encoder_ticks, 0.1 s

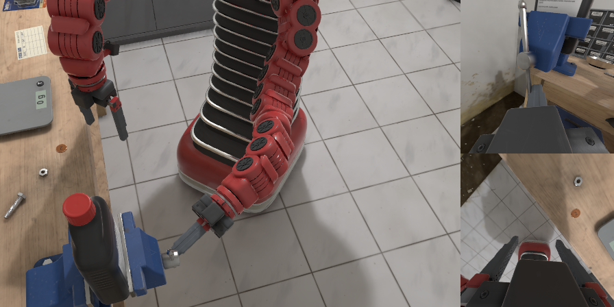R joints -15 37 -2 1 1 -39 19, 685 13 946, 0 0 -100, 0 -100 0, 80. L joints 48 15 -20 14 32 -17 -40, 847 272 872, 94 -30 -19, -24 -93 29, 0. Torso joints 517. Camera 1101 552 1686, -52 -29 -80, -49 87 0
1879,2474,2028,2060,2065,1607,2262,80,2594,2218,1820,2213,2409,1850,1588,0,517

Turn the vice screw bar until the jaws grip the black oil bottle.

1870,2476,2031,2057,2061,1608,2261,80,2569,2286,1883,2139,2630,1887,1495,0,516
